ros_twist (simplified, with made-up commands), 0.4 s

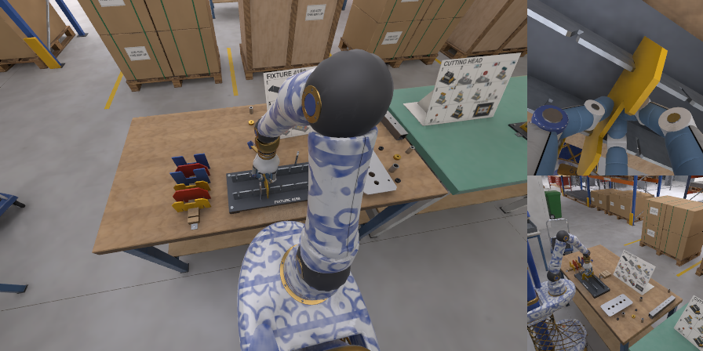R 404 57 82, 0 1 -100, -2 -100 -1, 0, tips 0 -9 146, 6 5 145, -4 5 146. Base. Camera 9 138 712, 54 -10 -83, -18 -98 0

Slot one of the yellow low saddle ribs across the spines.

twist: {linear: {x: 0.000, y: -0.002, z: -0.025}, angular: {x: 0.00, y: 0.00, z: 0.00}}
gripper: {position: 0.030}
thumb: {thumb_x: 0.000, thumb_y: 0.000, thumb_z: 0.000}
index: {index_x: 0.000, index_y: 0.000, index_z: 0.000}
middle: {middle_x: 0.000, middle_y: 0.000, middle_z: 0.000}
cmd_vel: {linear: {x: 0.000, y: 0.000}, angular: {z: 0.000}}
